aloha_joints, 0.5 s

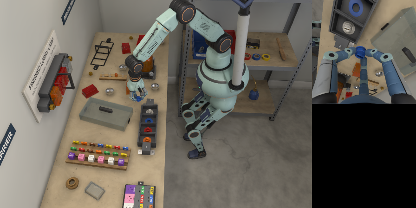R joints -24 32 93 -5 47 38, 478 211 123, 0 -1 -100, 98 -20 1, 20, tips 0 -30 147, 12 4 147, -10 5 147. Torso joints 271. Base. Camera 506 1306 1323, -8 -65 -76, -99 12 0
[-0.411, 0.561, 1.624, -0.091, 0.829, 0.669, 0.14, 0.000, -0.030, 0.147, 0.012, 0.004, 0.147, -0.010, 0.005, 0.147, 0.271, 0.000, 0.000, 0.000]

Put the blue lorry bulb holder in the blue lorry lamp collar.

[-0.591, 0.648, 1.636, -0.129, 0.740, 0.854, 0.04, 0.000, -0.024, 0.145, 0.009, -0.001, 0.144, -0.008, 0.001, 0.145, 0.271, 0.000, 0.000, 0.000]
